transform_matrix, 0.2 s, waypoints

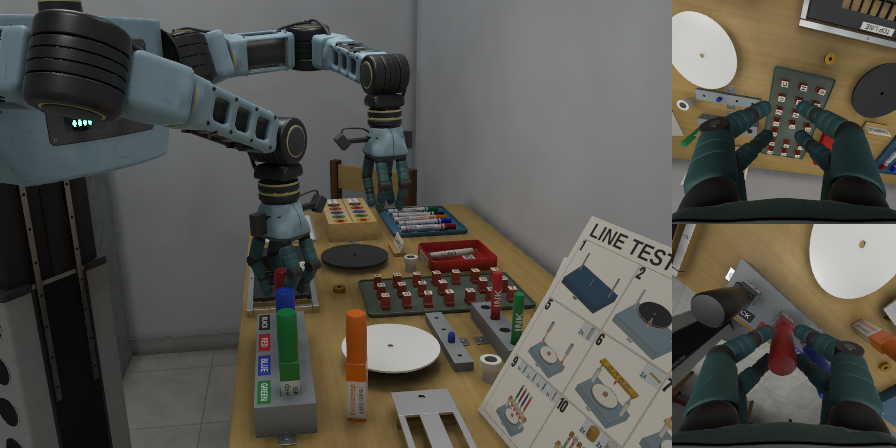R 384 67 139, 0 0 -100, 97 -23 0, 20, tips 18 -18 131, 19 18 131, -19 18 131, -19 -18 131. L 435 323 215, 0 0 -100, -71 70 0, 26, tips 19 21 131, 19 -21 131, -19 -20 131, -19 20 131. Base. Camera 865 -627 487, -47 84 -29, 88 48 -2
right matrix: 0.234 0.972 0.003 0.384 0.972 -0.234 0.001 0.067 0.002 0.003 -1.000 0.139; gripper: 0.020; thumb: 0.018 -0.018 0.131; index: 0.019 0.018 0.131; middle: -0.019 0.018 0.131; ring: -0.019 -0.018 0.131
left matrix: -0.704 -0.710 0.005 0.435 -0.710 0.704 0.004 0.323 -0.006 -0.001 -1.000 0.215; gripper: 0.026; thumb: 0.019 0.021 0.131; index: 0.019 -0.021 0.131; middle: -0.019 -0.020 0.131; ring: -0.019 0.020 0.131
base: 0.000 0.000 0.000

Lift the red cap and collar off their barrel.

right matrix: 0.799 0.601 -0.002 0.384 0.601 -0.799 0.006 0.067 0.002 -0.006 -1.000 0.138; gripper: 0.021; thumb: 0.018 -0.019 0.131; middle: -0.019 0.019 0.132; ring: -0.019 -0.018 0.132
left middle: -0.019 -0.020 0.130; ring: -0.019 0.020 0.130
